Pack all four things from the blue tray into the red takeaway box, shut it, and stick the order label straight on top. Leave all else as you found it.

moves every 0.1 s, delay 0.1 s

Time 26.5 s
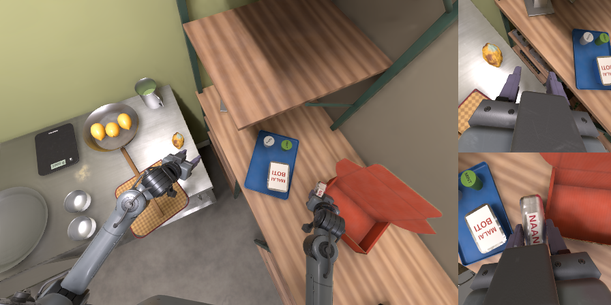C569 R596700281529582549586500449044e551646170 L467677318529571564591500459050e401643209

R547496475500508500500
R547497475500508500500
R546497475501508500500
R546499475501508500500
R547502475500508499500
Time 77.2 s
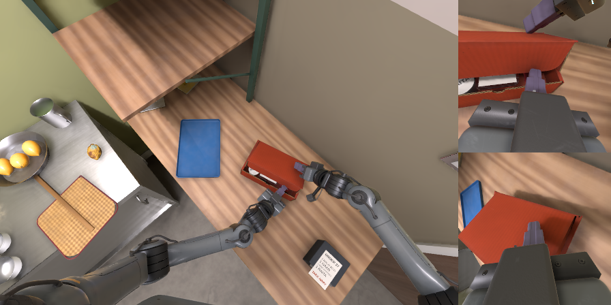C570 R575703312466574558592540503000e619625204 L561709288565544562569500428000e448650226

R496516491498500500500 L499497501501500499500
R496515492 L496497496
R497512494 L493496492
R496512495 L487493487
R497512496 L481492481
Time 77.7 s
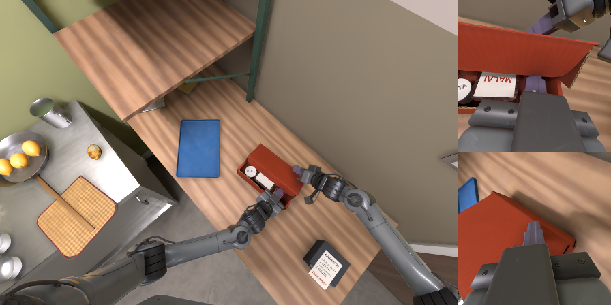C570 R574708310467575557592540502000e618626203 L559708286566542562569500428000e446650225

R499512497 L477489478
R498510499 L476486476
R500507500 L480487481e474499492
R499508499 L486491487
L493495494
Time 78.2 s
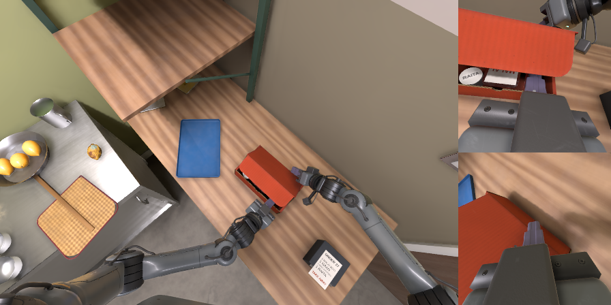C570 R574712309466575557592540502000e616628204 L548702276566543562569500428000e431651219

R498505498 L498498497
hold
hold
R498494494 L492499494498504502500
R496485489 L484498487496507505500
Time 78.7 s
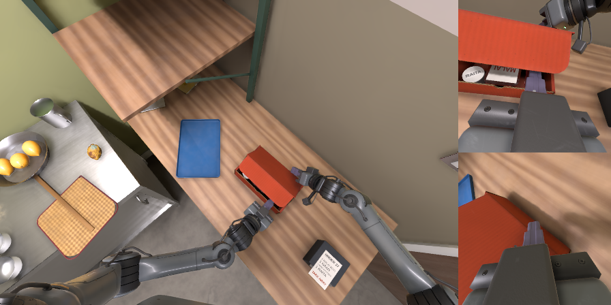C570 R574712309466575557592540502000e616628204 L547701274566543562568500427000e429651218

R491479487 L480497483495505506500
R488479486 L484497483494502506500
R489488488 L490498489495500506500
R491498492 L496500495496500505500
R493503495 L500502501498500503500
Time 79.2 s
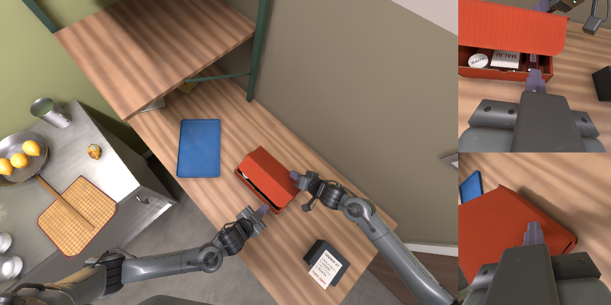C570 R569704302467576556592539502000e620624198 L538699267564556553564500423000e419650218

R492504496 L503503503499500501500
R492505496 L505506505
R493504496 L508509508
L510511510
R499502499 L509512509
